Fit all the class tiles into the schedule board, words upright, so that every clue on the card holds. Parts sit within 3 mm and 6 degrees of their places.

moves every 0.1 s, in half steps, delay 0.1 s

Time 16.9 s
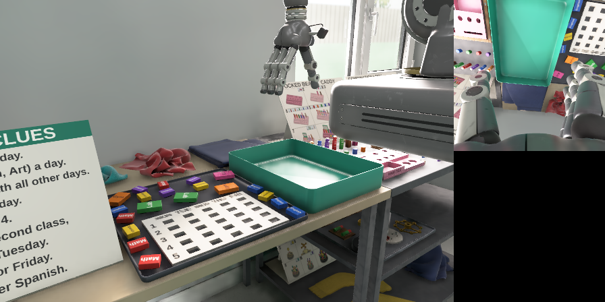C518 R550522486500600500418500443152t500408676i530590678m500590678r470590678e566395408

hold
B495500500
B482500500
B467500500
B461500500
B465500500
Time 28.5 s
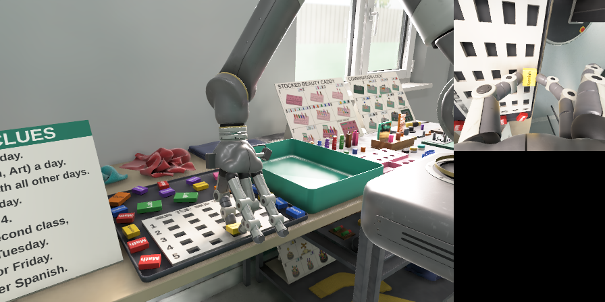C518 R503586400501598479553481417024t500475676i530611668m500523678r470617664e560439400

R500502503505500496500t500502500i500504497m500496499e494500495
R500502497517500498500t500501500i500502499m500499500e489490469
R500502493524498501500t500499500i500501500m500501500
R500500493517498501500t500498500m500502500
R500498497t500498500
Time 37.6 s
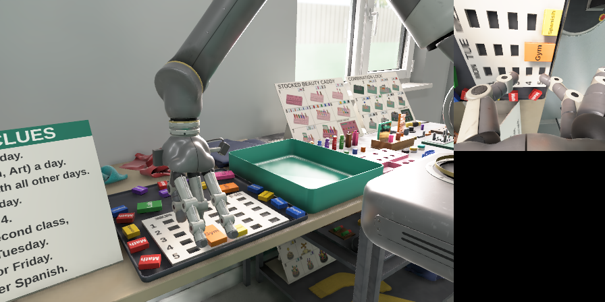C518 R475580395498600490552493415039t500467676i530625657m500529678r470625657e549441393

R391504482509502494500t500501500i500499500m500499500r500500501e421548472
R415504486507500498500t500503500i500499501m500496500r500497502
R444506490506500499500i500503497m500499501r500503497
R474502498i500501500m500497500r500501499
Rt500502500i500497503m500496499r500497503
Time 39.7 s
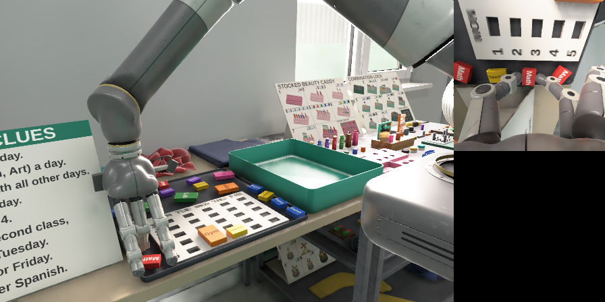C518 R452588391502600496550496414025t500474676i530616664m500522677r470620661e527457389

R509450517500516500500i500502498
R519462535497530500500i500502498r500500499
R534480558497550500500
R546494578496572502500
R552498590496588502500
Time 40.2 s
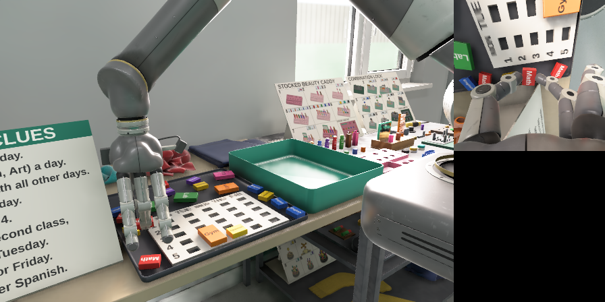C518 R456578398500600495529495404024t500474676i530612667m500522678r470613667e534450390

R556500595495596504500
R553500588495600504500e529480505
R549500578496600505500
R540500560499600504500
R534500548502600504500
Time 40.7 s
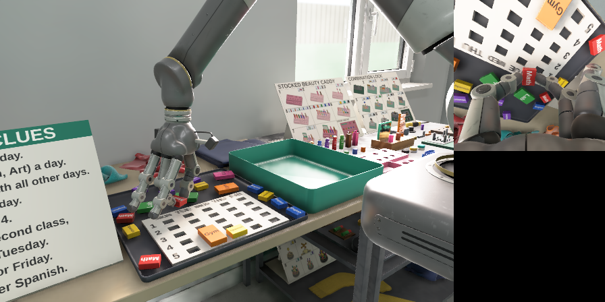C518 R470578422491599494442490419024t500474676i530612668m500522678r470611668e543445392

R527500531502600504500
R519498515502600504500
R510498500504594505500
R503500490505588504500
R497500480506586502500e468504423
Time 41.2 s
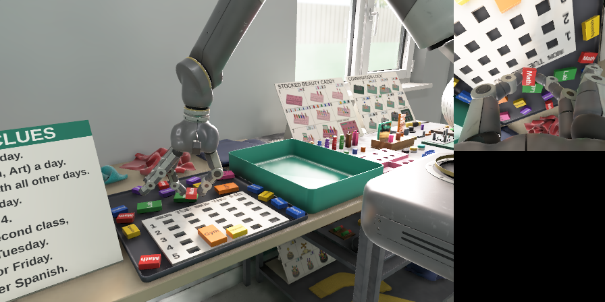C518 R476578430486599507401486501024t500474676i530612668m500522678r470611668e543441383

R495500474504584501500e463512417
R491500468504580501500
R490502470506574499500
R491504473506562499500
R493506480504542498500
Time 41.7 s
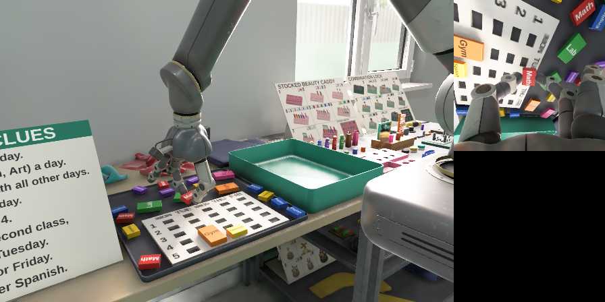C518 R475578424495598518431484570024t500474676i530612668m500522678r470611668e534445363

R497504488503524500500
hold
R501502498500502500500
hold
hold
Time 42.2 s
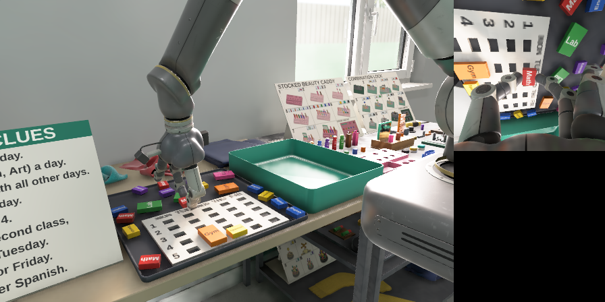C518 R474579421499598521448482584024t500474676i530612668m500522678r470611668e531447356

R498516499498496499500
R498530499
R497530500500498497500
R498520499
R501510498
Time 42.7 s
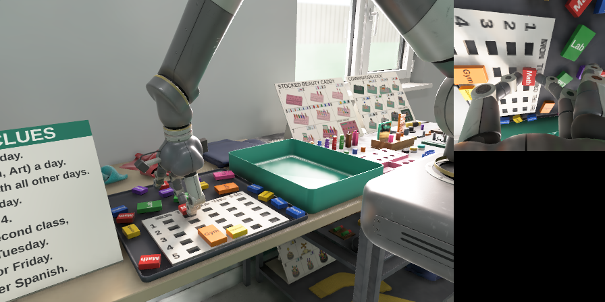C518 R474584421501598520447483583024t500474676i530612668m500522678r470611668e528450357

R501504498
R500500497498498503500
R501500496495498504500t500502500i500504497m500497499r500505497
R500504503486500502500t500501500i500502499m500499500r500502499
R501506508477500500500t500499500i500501500m500501500r500499500
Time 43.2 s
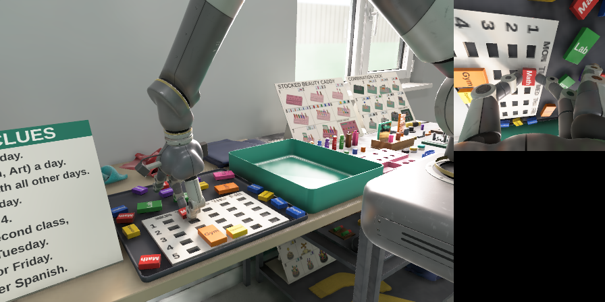C518 R474586420499598518446484583024t500474676i530612668m500522678r470612668e528450359

R501504508482500501500t500497500m500502500
Rm500502500r500497502
Rr500497502
Rt500500499i500504497m500502500r500502499
R500500503t500501500i500507495r500507495
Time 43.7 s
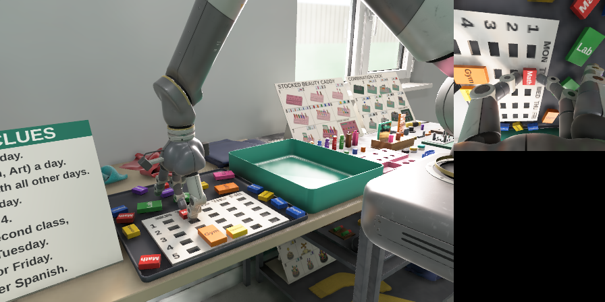C518 R474586421499600507446493584029t500472676i530611668m500525678r470610669e528450367

Rt500500501r500511491
R500496500t500500501i500506495r500511492
R500486500i500507494r500508493
R500474503500502500500t500499500i500506494r500505496
R500470513499510502500i500505496
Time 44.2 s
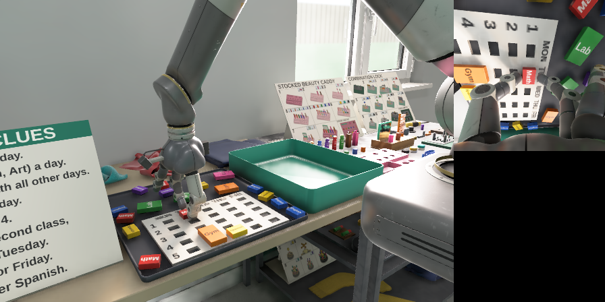C518 R474585421499600507446493584031t500472676i530620661m500526678r470621660e529449367

R501476526498520503500r500502499
R492488537495530506500
R475498536494538508500
R446500522493542510500
R414500500494542511500r500502498
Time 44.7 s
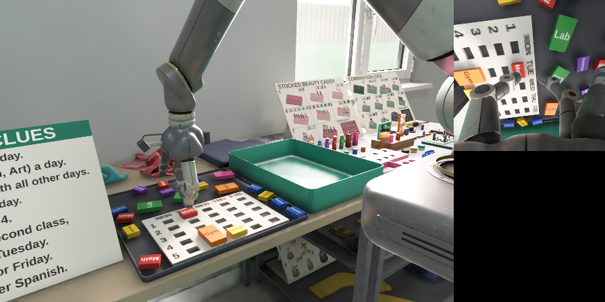C518 R471580428496600504466494594031t500471676i530625657m500526678r470623658e529450370

R381502478497534510500r500502498
R368504462500524510500e446558472
R392506463501514508500e458548476
R431504472500504507500r500503497e476532489
R467502487
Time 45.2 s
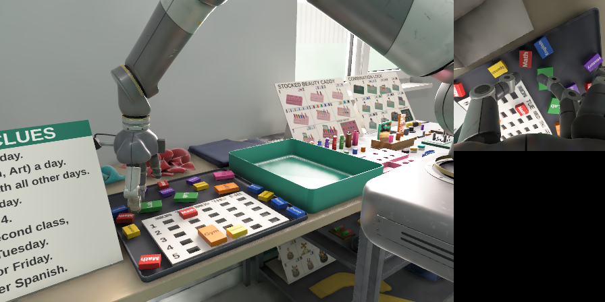C518 R442581422489599504495496600032t500471676i530625657m500526678r470623659e517463366

hold
hold
hold
hold
hold
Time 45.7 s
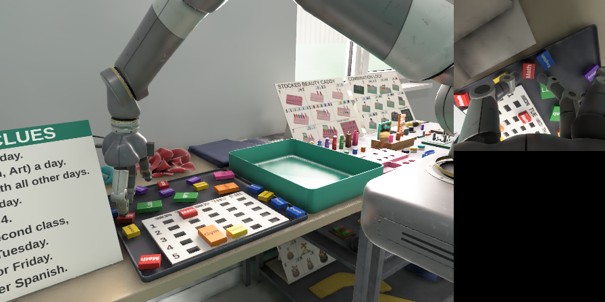C518 R438581421487599503494496600032t500471676i530625657m500526678r470623659e515465366

R500518500
R499536502
R499536502
R500520500t500505500m500495500r500502498
R501508498t500506500m500494500
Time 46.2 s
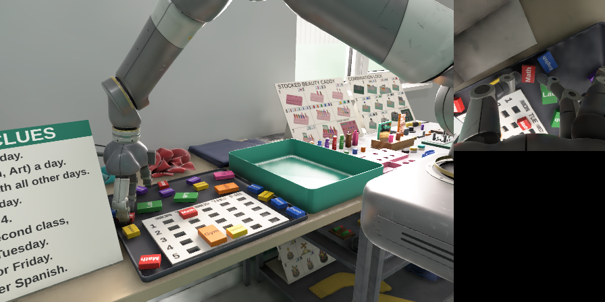C518 R437587421487599503494496600032t500471676i530625657m500526678r470623659e513468367

Rm500494500
Rt500501499m500498499
Rt500503499i500498502m500494498r500501499
Ri500495504r500499501
Rt500504499i500494505r500498502
R500496500i500495504r500497502
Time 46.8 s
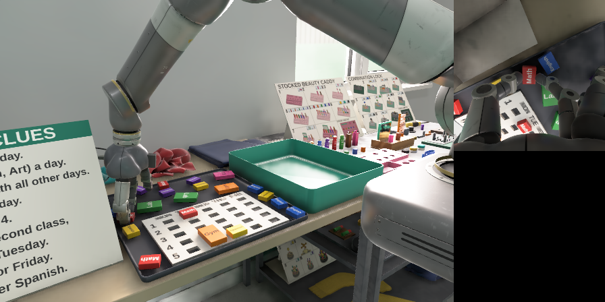C518 R437588421487599503494496600024t500474676i530623659m500522678r470620661e513468367

R502476501i500494505
R503454502
R514450505i500496503r500495503
R529460512i500499500r500494504
R550478523501500498500
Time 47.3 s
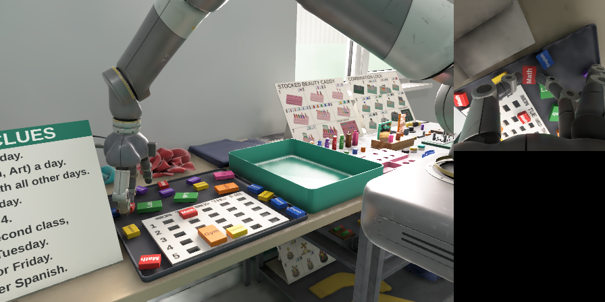C518 R439580421487599503494496600024t500475676i530615666m500522678r470616664e516464366

R566492532504498498500i500498501r500497502
R578500537504486498500i500497502
R584500539502468497500
R584500539502446497500
R577500534504426498500
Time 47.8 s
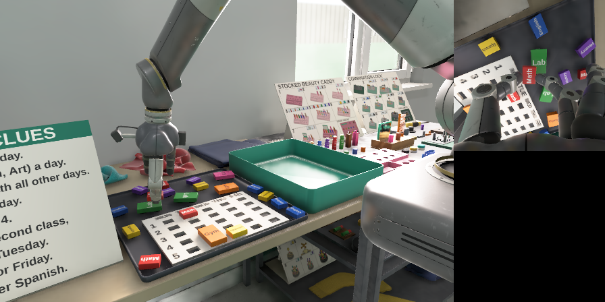C518 R457578430487599504482493598024t500475676i530612667m500522678r470611667e525454371

R566500525504414498500e546472552
R557498521503408500500e541478551
R548500516503404500500
R542500511503402500500
R532500504503400500500
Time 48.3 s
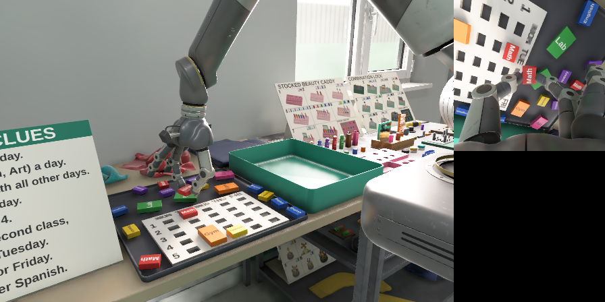C518 R474578437486599498416490553024t500475676i530611667m500522678r470611667e538446385

R521498499503398502500
R512500491500396503500
R502500484500396503500
R490500477500396503500e502510524
R482500471499398504500e495514519
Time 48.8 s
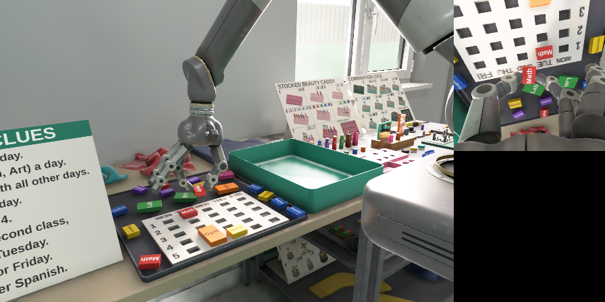C518 R480578435491599489410487459024t500475676i530611667m500522678r470611667e545445397

R472500464498398503500
R465500461498396503500
R457500455498396503500
R455502451498398503500
R455502453496408502500
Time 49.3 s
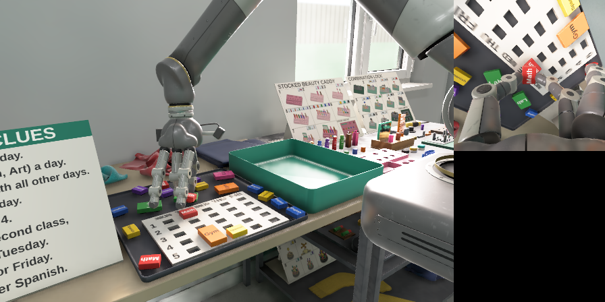C518 R472578425502599484487485402024t500475676i530611667m500522678r470611667e542450402

R459502459496422502500
R469504469497444500500e472520494
R480504480499464502500
R490504490499482502500
hold
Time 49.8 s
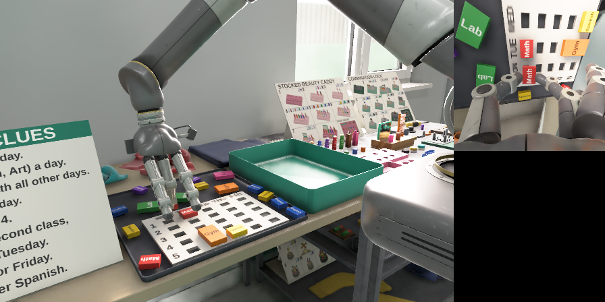C518 R462578415511598486550482415024t500475676i530611667m500522678r470611667e535457402

hold
hold
R499514502503504500500
R499530502
R500530500
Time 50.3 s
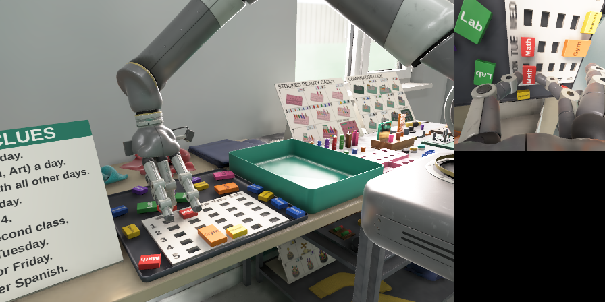C518 R462580415511598487551483416024t500475676i530611667m500522678r470611667e534458402

R500520503500502500500
R503510502
R500504503
R500500503501500498500
R500502503504498498500t500503499m500496499
